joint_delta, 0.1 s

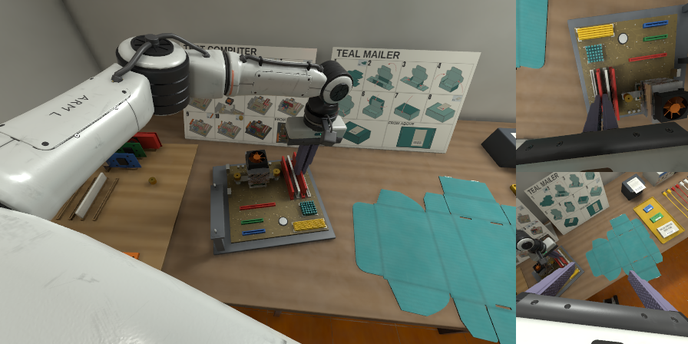R joints 120 56 -69 126 -72 107 -85, 369 -219 389, 42 3 -91, -34 -92 -19, 128. L joints 89 11 -103 62 93 -82 -97, 556 82 62, -1 8 -100, -52 85 7, 5. Torso joints 385. Base. Camera 141 31 529, 59 26 -77, 40 -92 0

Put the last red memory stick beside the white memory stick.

L496501499500497503500495 B500500500
